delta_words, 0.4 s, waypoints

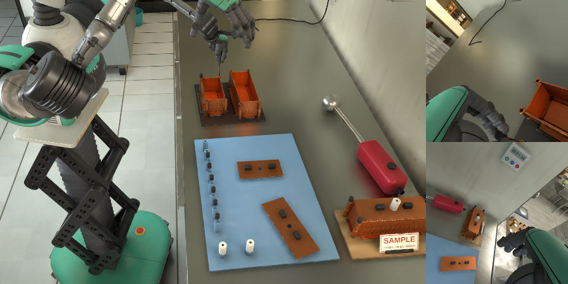R 21 413 777, 0 100 0, 98 0 -18, 96, tips 15 -12 123, 21 106 124, 4 106 125, -13 107 122, -28 104 102. L 38 838 1377, 0 100 0, -38 0 -92, 4, tips 15 -35 124, 23 -53 125, 6 -56 125, -10 -43 56, -22 -42 51. Base. Camera 990, 1 68 73, 100 -1 0

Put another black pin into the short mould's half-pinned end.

R right 0 L down 19 close 4t499492498i499503499m500506497r500500500l500500500 B500500500
